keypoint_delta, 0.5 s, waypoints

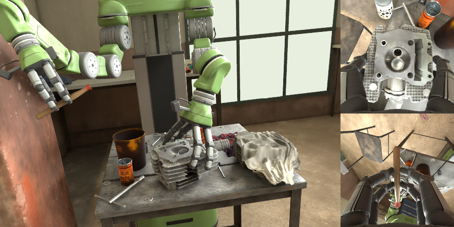R -291 138 629, 43 87 -24, -24 36 90, 7, tips 19 -12 146, 18 11 146, -18 11 146, -18 -12 145. L 11 321 646, -38 90 -21, -48 0 88, 126, tips 19 83 141, 18 -67 146, -18 -82 142, -18 87 139. Base. Camera 398, -3 29 96, 100 9 0

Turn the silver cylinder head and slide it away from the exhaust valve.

R501500500497504506501498493t500524487i501464476m501466479r500535478 L499499500508501488493500511t500464510i500553501m500548510r500453511 B500500500
